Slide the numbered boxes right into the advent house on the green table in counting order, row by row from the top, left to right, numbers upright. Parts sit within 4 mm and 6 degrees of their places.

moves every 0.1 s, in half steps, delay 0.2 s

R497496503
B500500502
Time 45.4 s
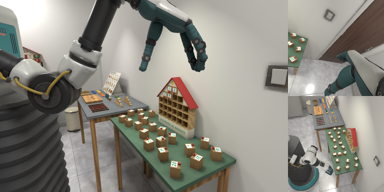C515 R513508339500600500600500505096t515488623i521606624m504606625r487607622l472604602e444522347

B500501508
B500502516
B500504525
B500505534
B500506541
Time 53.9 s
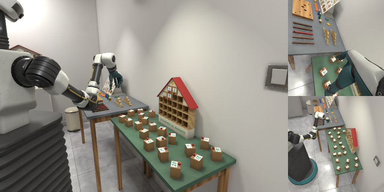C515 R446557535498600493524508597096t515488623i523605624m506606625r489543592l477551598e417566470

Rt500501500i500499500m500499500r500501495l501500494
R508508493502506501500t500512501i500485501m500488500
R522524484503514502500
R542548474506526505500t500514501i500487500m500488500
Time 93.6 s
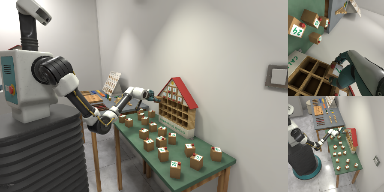C515 R524582534586535538459501591040t515519624i523574625m506574625r490543556l478542551e440588443

hold
hold
hold
R500498500t500509499i500496500m500496499
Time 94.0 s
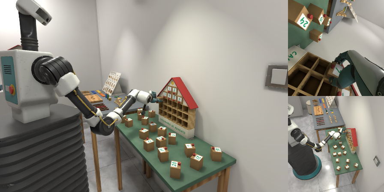C515 R527583535585527546452500588040t515519624i523574625m506574625r490543556l478542551e444587438

Rt500501500i500500501m500499500
R500500500t500498500i500502500m500502500
R496500499t500496500i500504500m500504500
R485500494t500494500i500506499m500506500r500499502l500499501
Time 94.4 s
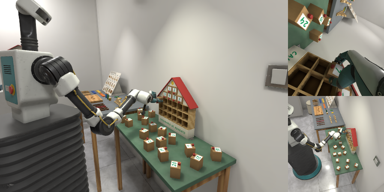C515 R528583535584527546452500588042t515518625i523575626m506575625r490543556l478542551e445587438

R471498485m500506500r501497504l501498505
R456496479500504500500t500498500i500502500m500503500r500499505l500499504
R454494474500506500500r500499503l501498504
R472490469500508500500m500499500r500501504l501499504
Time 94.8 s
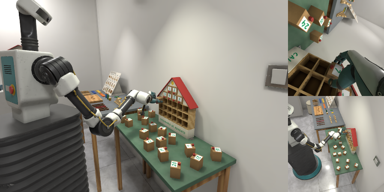C515 R526584534584528546452500588053t515513625i523581625m506580625r490542558l478541552e443588437

R499486466500506500500l501499504
R525486478r500501503
R538490497r500500502
R540492512l500500501
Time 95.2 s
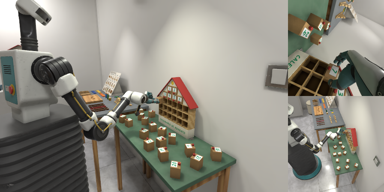C515 R520582528586528542456500590053t515513625i523581626m506581625r490541563l479539558e438591433

R535494517r500499501
R523494513r500499501
R514494508
R505496504r500499501
